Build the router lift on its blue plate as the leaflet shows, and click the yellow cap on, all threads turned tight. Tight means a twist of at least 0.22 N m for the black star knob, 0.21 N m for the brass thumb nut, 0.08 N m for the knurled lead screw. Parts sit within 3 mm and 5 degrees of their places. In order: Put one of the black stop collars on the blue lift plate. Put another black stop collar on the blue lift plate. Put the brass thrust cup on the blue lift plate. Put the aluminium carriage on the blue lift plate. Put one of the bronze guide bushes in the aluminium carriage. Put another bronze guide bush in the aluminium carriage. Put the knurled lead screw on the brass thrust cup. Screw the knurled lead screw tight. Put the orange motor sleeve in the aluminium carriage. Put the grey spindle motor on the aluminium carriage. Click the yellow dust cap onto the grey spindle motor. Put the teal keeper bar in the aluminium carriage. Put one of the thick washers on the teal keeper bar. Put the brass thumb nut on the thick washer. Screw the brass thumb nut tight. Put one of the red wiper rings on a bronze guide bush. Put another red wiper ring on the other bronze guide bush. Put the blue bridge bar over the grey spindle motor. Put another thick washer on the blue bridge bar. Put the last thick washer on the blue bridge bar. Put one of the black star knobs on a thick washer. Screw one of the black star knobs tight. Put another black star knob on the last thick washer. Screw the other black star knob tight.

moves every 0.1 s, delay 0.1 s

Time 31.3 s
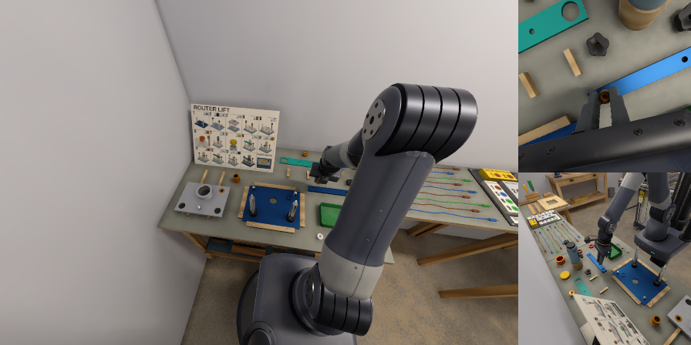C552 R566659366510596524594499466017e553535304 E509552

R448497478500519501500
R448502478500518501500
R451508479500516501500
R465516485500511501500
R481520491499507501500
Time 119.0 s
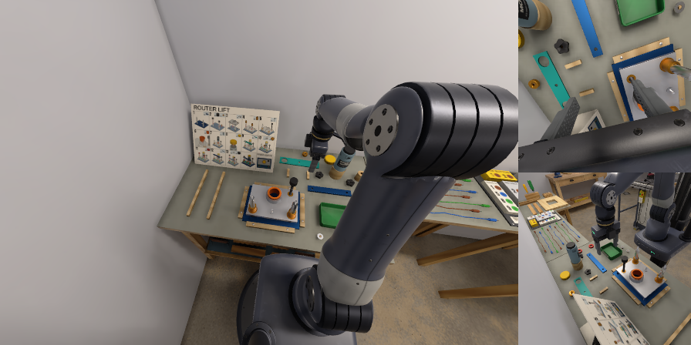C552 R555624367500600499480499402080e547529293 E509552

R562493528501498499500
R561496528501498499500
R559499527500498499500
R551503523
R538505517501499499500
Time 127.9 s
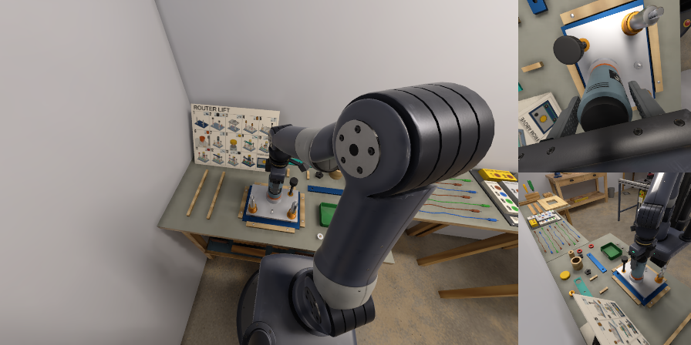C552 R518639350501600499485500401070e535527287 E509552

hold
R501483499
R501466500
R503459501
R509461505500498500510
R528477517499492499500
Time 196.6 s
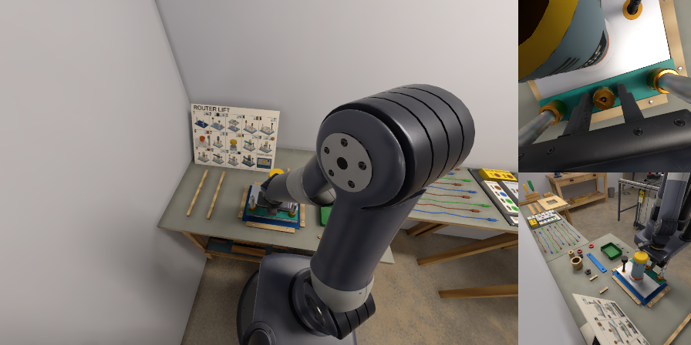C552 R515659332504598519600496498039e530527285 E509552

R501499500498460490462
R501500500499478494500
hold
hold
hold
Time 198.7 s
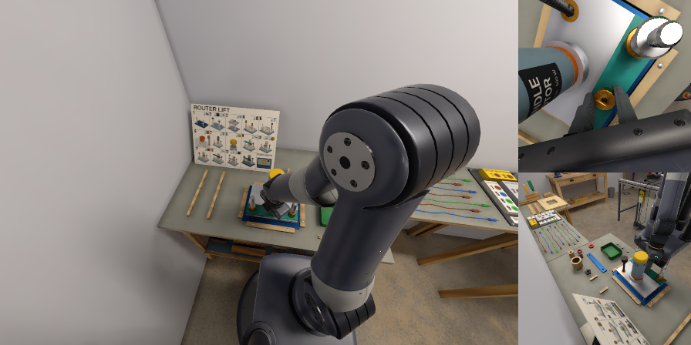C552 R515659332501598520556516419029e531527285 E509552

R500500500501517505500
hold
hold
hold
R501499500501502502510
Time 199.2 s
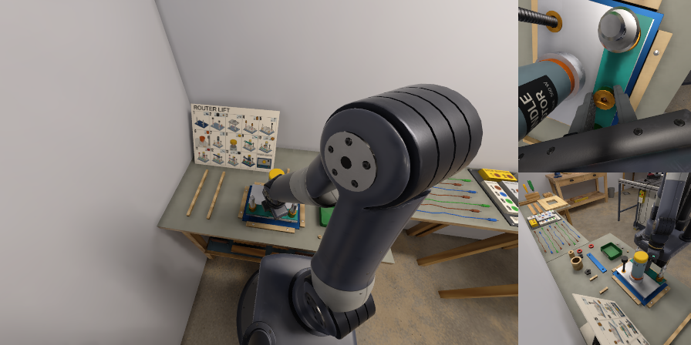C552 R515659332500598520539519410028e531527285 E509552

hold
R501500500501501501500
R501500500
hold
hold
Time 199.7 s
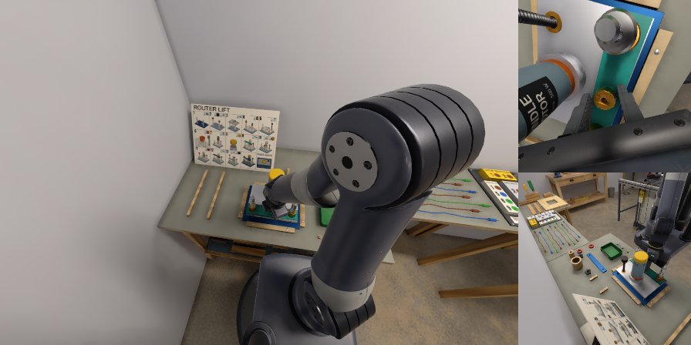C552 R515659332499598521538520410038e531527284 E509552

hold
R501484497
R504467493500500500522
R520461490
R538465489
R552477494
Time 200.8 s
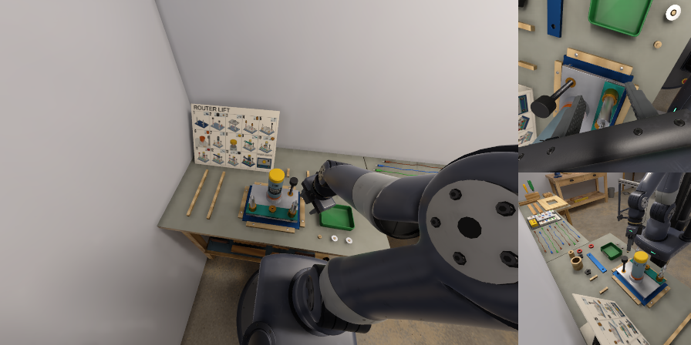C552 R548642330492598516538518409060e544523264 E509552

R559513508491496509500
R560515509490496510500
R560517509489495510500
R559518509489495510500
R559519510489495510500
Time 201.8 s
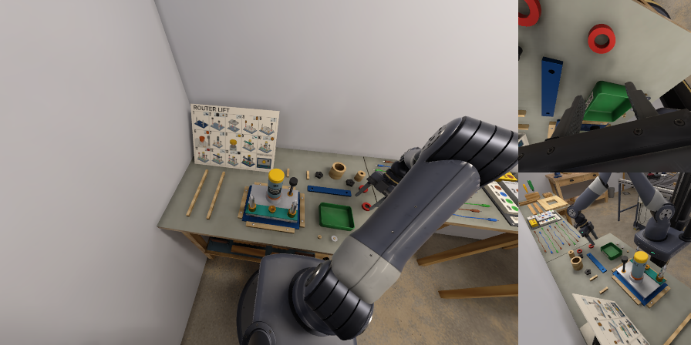C552 R611659340457587477550502414060e591554308 E509552

R518511503498498501500
hold
hold
hold
hold
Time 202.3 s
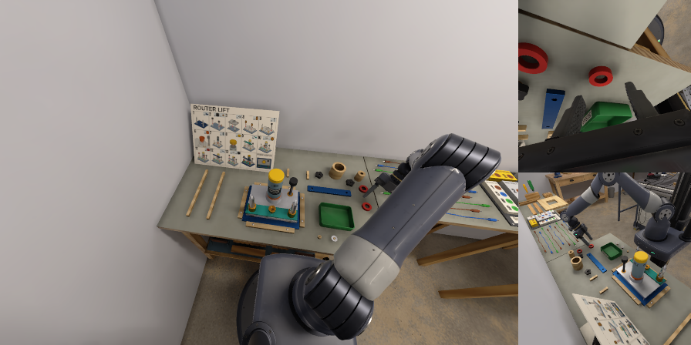C552 R621664341455585472553500415060e598564312 E509552

hold
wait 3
R498510499
R497519499
R497520499
R499514499500500500500
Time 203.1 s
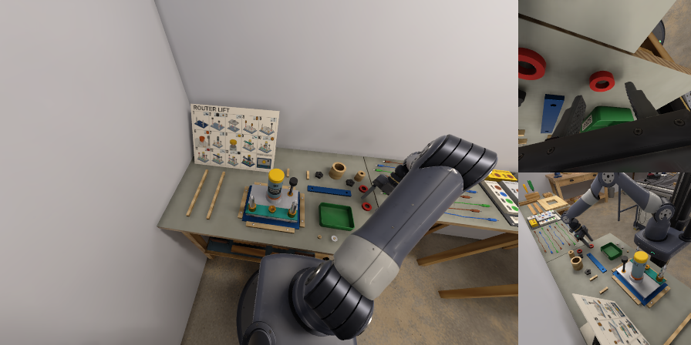C552 R620669341455585472553500415060e599567313 E509552

R500507500
R500502500
hold
R499499499500500500460
R499499499500500500460
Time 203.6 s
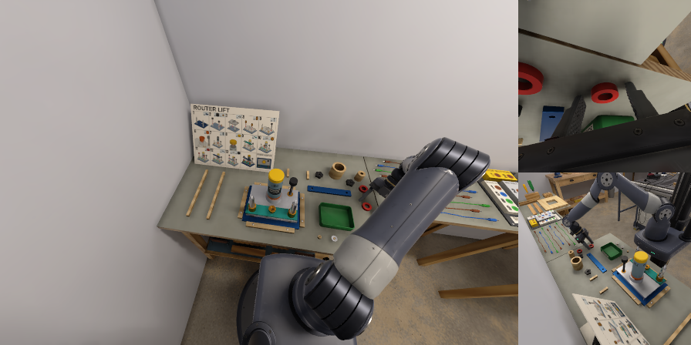C552 R620672342455585472553500415060e599569314 E509552

R500499499500500500460
R500499499500500500460
R500499499500500500460
hold
hold
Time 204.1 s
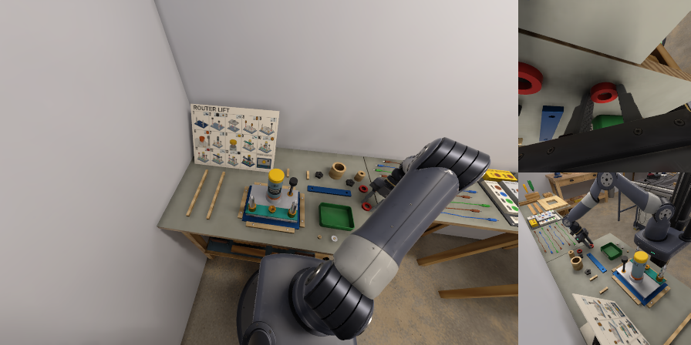C552 R620672341455584471553499415036e600569314 E509552

hold
R494482499
R486464497
R471456495500499500500
R457456492500498500500
R448459491500498500500
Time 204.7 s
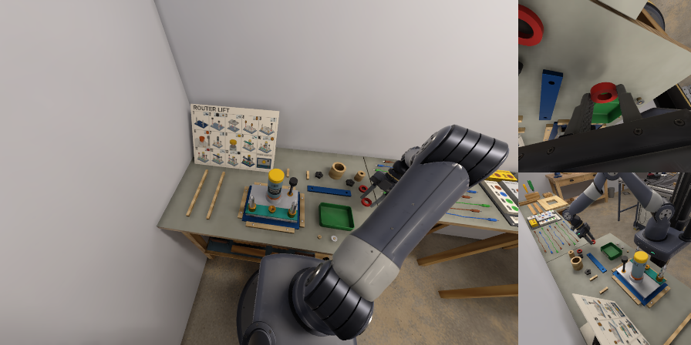C552 R608655340456585471554499416036e589553309 E509552

R444463491500498501500
R442468490500498501500
R439470490499498501500
R438472489499498501500
R439474490500498501500
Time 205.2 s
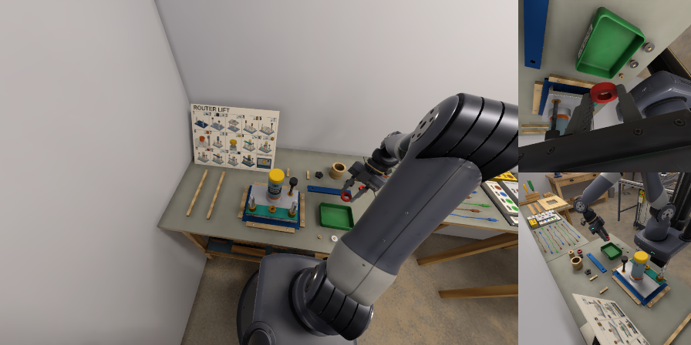C552 R576638335457585469557499418036e567535298 E509552

R437476489500498501500
R437478490500498501500
R436482490500498500500
R437487490500498500500
R450499492
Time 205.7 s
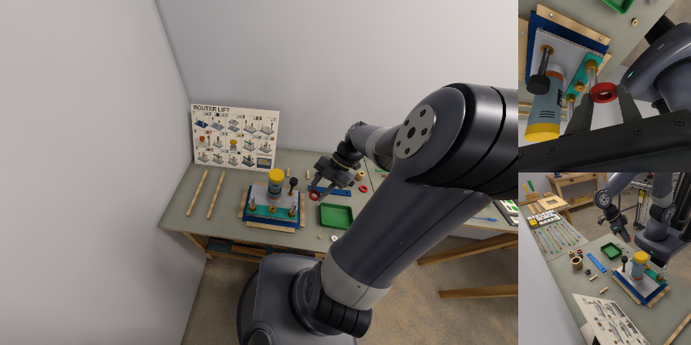C552 R542627329459585467561499421036e549526284 E509552

R467510494
R484509497
R495503500500500501500
hold
R501500500
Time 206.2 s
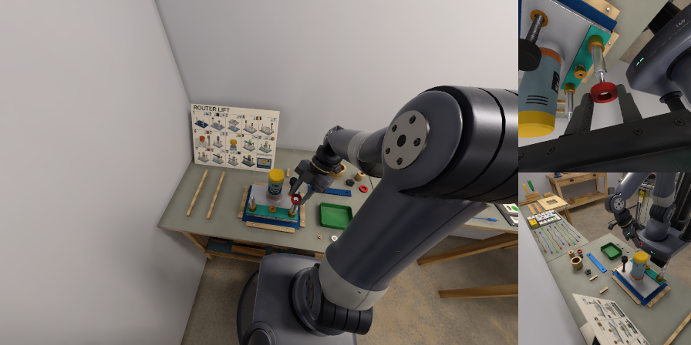C552 R533630328458585467561499421036e547526284 E509552

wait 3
R501500500
hold
R501500499
R501500499
hold
R501506500
R501516499
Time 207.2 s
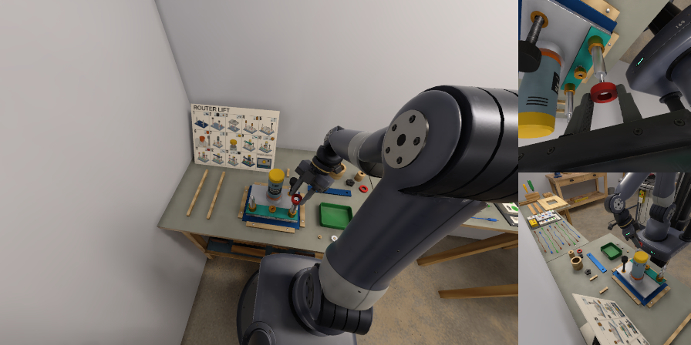C552 R533631328458585467561499421036e547526284 E509552

R501522499
R500522500
R500526500
R501534500
R501533500
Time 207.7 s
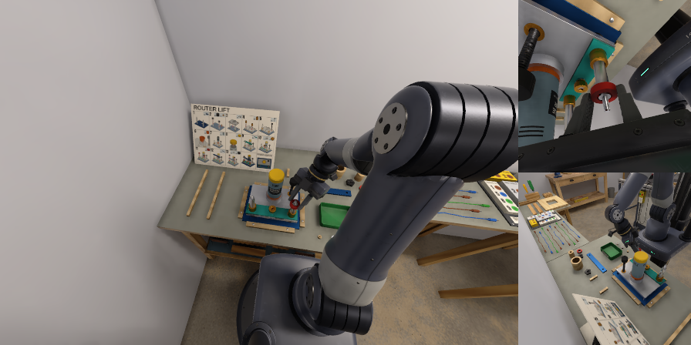C552 R533642328458584467561499421036e548529293 E509552

R501523499
R500512499
R500505499
hold
hold
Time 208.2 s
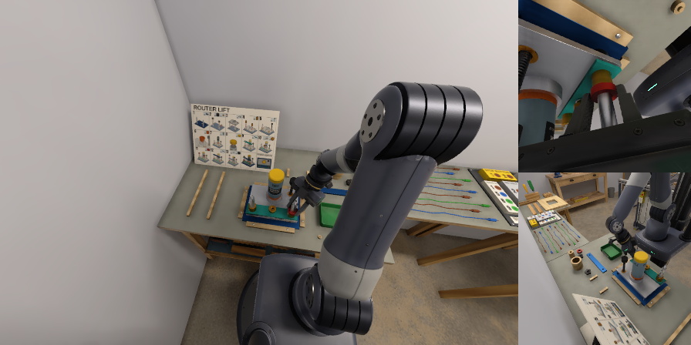C552 R533653328458585467561500421036e550533301 E509552

R501501500500500500514
hold
R500500499
hold
hold
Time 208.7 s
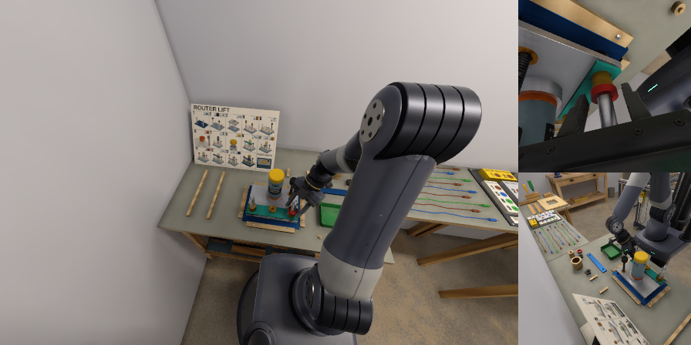C552 R533653328458585467561500421050e550533302 E509552

hold
R507486505
R514474510500501500510
R524472514500505500500
R533477517500510500500
R543489520500517500500
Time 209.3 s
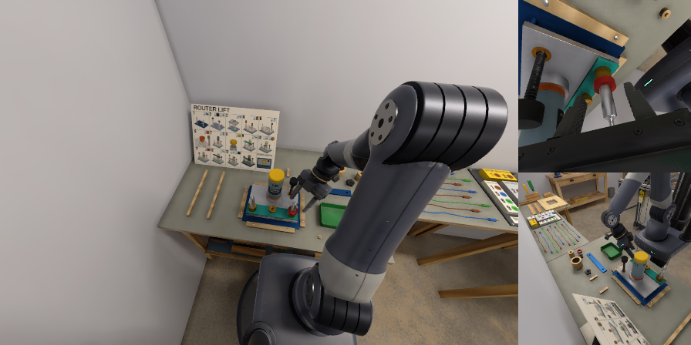C552 R539645332457585469558500419060e552531297 E509552

R551501521500524500500
R556508522500528500500
R557511522500530500500
R556513523500532500500
R556514523500534499500
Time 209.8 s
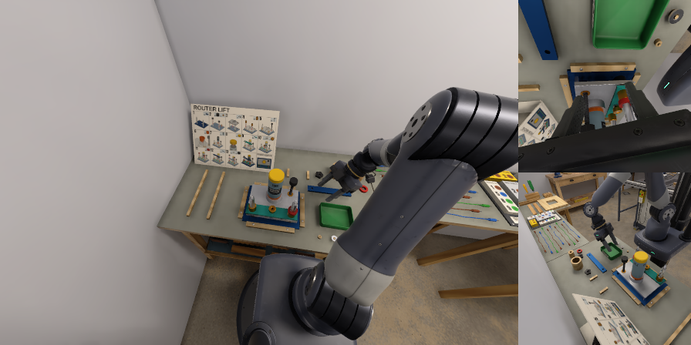C552 R570645345447584494511500401060e570537299 E509552

R556515523500534499500
R557516522500534499500
R557518522500533500500
R558519522500532500500
R557520521500529499500
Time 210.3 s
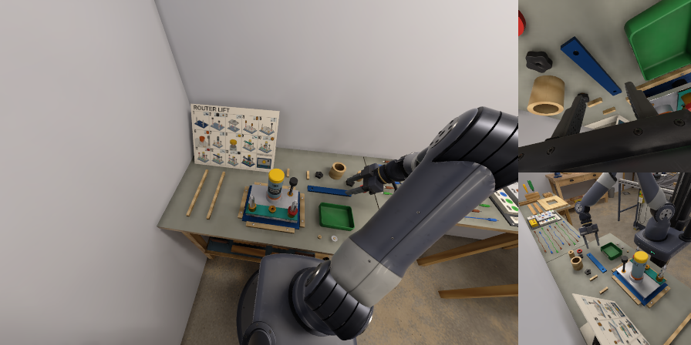C552 R601654357453584526450499414060e587546301 E509552

R554520519500526499500
R544519516501521499500
R531516511501514499500
R516510506500507499500
hold
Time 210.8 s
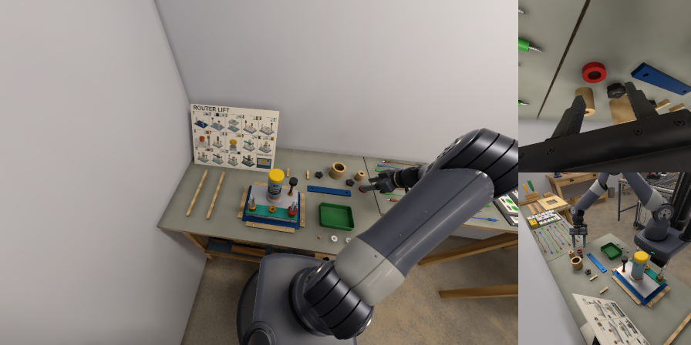C552 R624664365466585541422499438060e597555303 E509552

hold
hold
hold
hold
R498499500
hold
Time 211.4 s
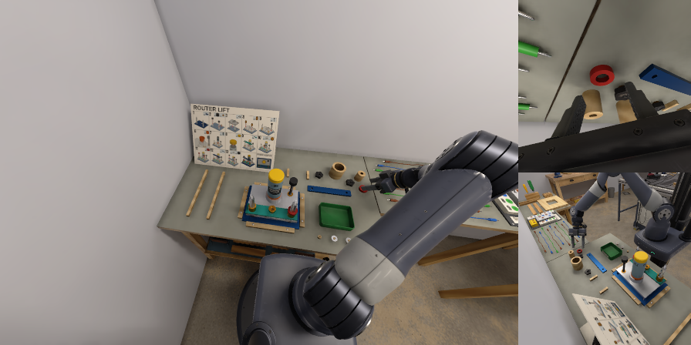C552 R625664366467585542421499439060e597556304 E509552

hold
hold
R499510499
R499519499
R499519499
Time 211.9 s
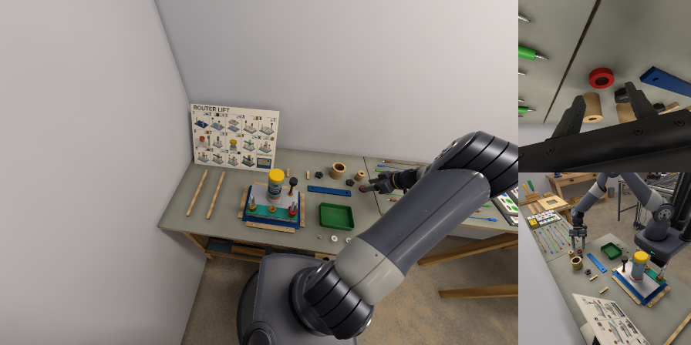C552 R625667366467585542421499439060e598557304 E509552

R499514499
R499507499
hold
hold
R500499499500500500460
R500499499500500500460
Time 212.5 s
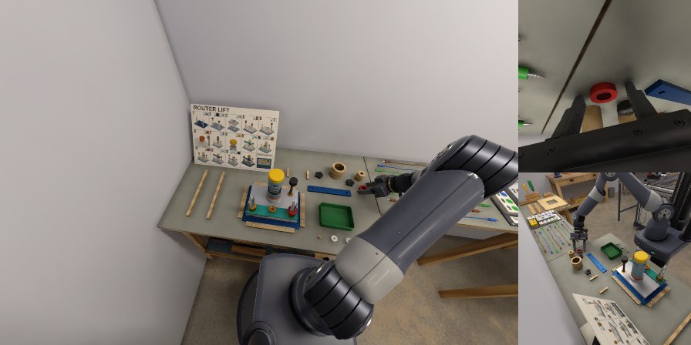C552 R624673366467585542421499439060e600560306 E509552

R500500500500500500460
R499500500500500500460
R499499499500500500462
hold
hold
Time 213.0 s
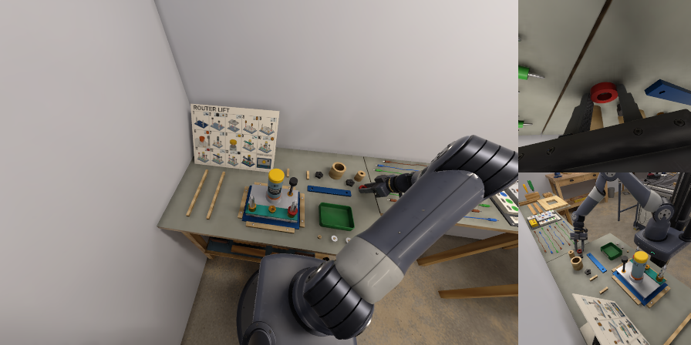C552 R625673366467585542421499439037e600560306 E509552

hold
R492484498
R482469496500499500500
R467461492500497500500
R454461489500496500500
R447462487500495500500
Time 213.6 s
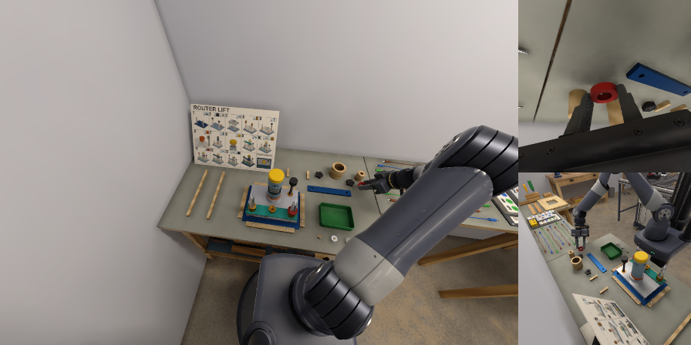C552 R617662364467585541422499438037e592551302 E509552

R446465486500494500500
R445467486500494501500
R444467487500494501500
R443468487500494501500
R443470486500493501500
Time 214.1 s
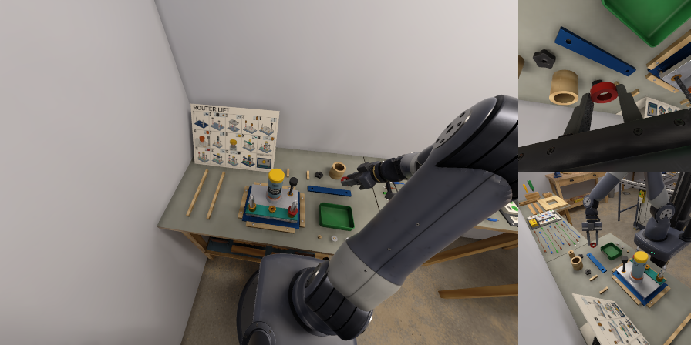C552 R584641356463585537429500429037e565530288 E509552

R443471485500493500500
R442472486500494500500
R442474486500494501500
R441475486500493501500
R440476486500493501500
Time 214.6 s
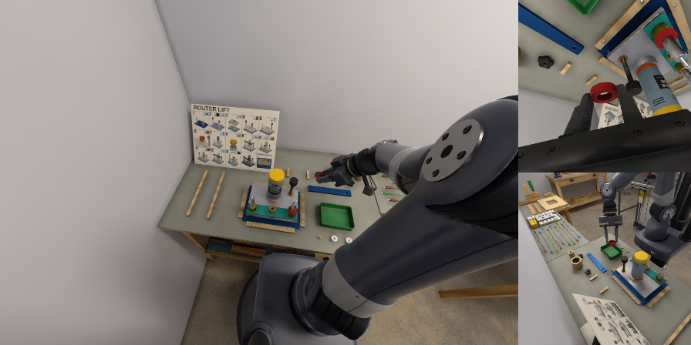C552 R552626349459585533438500422037e547523268 E509552

R440478486500494501500
R438481485500494501500
R438484485499494501500
R437489486500494501500
R438497486500494501500
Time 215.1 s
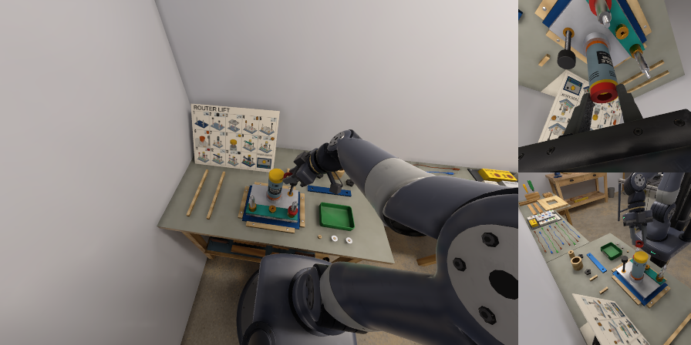C552 R522617341456585528446500416037e542523254 E509552

R441512486500495501500
R449526489500496501500
R468533493500497501500
R486533497500498501500
R496522499
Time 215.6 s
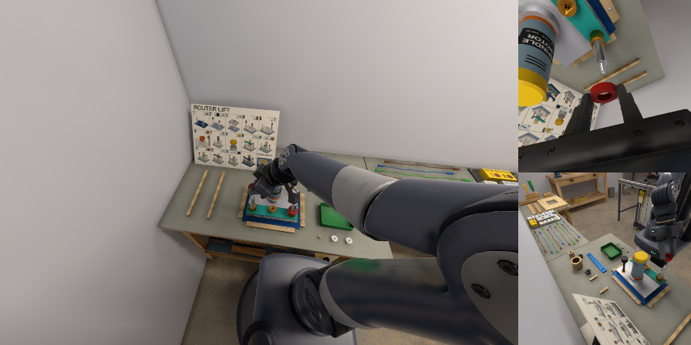C552 R494627335453585524454500411037e542523262 E509552

R500507500500499500500
R501500500
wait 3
R501500500
hold
hold
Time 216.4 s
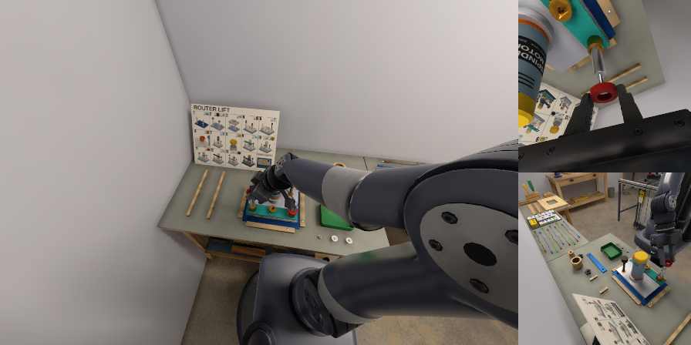C552 R493631335453585523455500411037e541523264 E509552

R501510500
R502521500
R502524501
R501523500
R500530500
